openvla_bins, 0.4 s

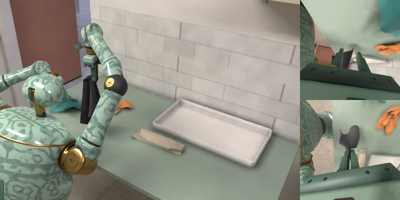R -254 -103 1416, -3 87 49, 27 -47 84, 7. L -466 -6 1662, 59 81 -1, 56 -40 72, 41. Base. Camera 972, 2 -87 -50

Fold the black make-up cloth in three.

130 126 124 130 81 100 16 143 123 120 114 138 111 94 128 128 128
